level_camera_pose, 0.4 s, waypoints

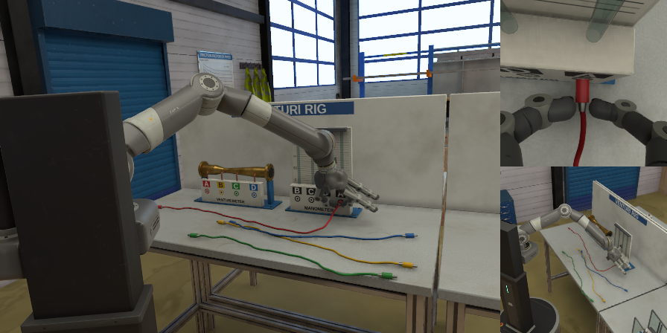R 294 427 1302, 30 88 37, 88 -11 -46, 13, tips 0 -20 158, 30 123 159, 0 16 160, -30 124 157. Base. Camera 479, -1 20 98, 100 6 0
R574607576530588537588489454013t500500500i500500500m500500500r500500500 B500500500

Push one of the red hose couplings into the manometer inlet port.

R574607576530588537588489454000t500504500i500502499m500494499
